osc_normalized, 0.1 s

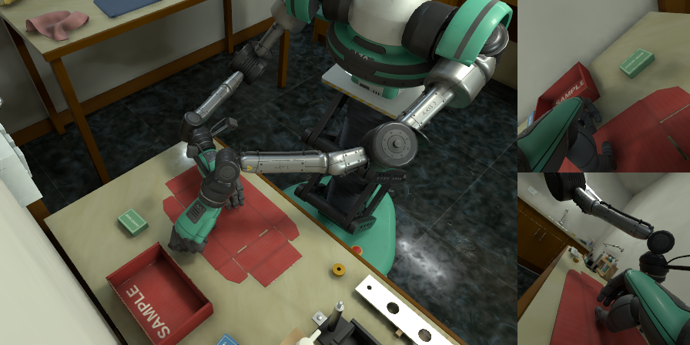R 526 -43 20, 19 62 -76, 22 73 65, 8, tips 16 37 123, 21 60 126, 4 60 125, -12 61 122, -28 63 109. L 658 -40 -3, -7 1 -100, -99 10 7, 22, tips 16 -21 106, 17 -72 107, 6 -43 74, -10 -40 66, -21 -39 60. Base. Camera 931 392 794, -49 -44 -75, -68 74 1

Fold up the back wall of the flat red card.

[0.000, 0.000, 0.000, 0.000, 0.000, 0.000, 0.10, 0.000, 0.000, 0.000, 0.000, 0.000, 0.000, 0.000, 0.000, 0.000, 0.000, 0.000, 0.000, 0.000, 0.000, 0.000, -0.021, 0.005, -0.004, 0.000, 0.000, 0.000, 0.54, 0.000, 0.000, 0.000, 0.000, 0.000, 0.000, 0.000, 0.000, 0.000, 0.000, 0.000, 0.000, 0.000, 0.000, 0.000, 0.000, 0.000, 0.000]
